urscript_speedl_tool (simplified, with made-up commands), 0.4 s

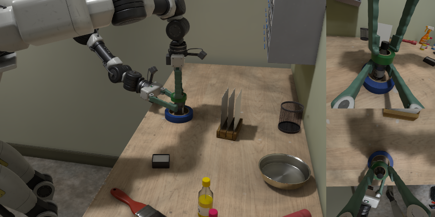R 43 558 1219, 0 100 0, -11 0 -99, 44. L 40 620 1223, 77 19 -61, -62 0 -78, 34. Camera 670, -1 46 89, 100 3 0

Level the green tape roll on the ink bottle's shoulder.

right: speedl(in_tool([0.000, 0.002, 0.000, 0.00, 0.00, 0.00]), a=5)
right: rq_move(164)
left: speedl(in_tool([0.001, 0.000, 0.000, 0.00, 0.00, 0.01]), a=5)
left: rq_move(133)
